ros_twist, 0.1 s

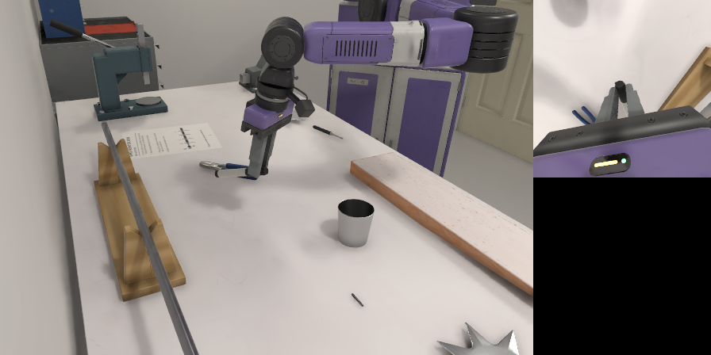R 754 -175 134, -4 -20 -98, 98 -20 0, 17. Camera 1510 117 541, -83 -30 -47, -34 94 1

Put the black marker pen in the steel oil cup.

twist: {linear: {x: 0.022, y: 0.229, z: 0.132}, angular: {x: 0.87, y: -0.22, z: -0.31}}
gripper: {position: 0.000}
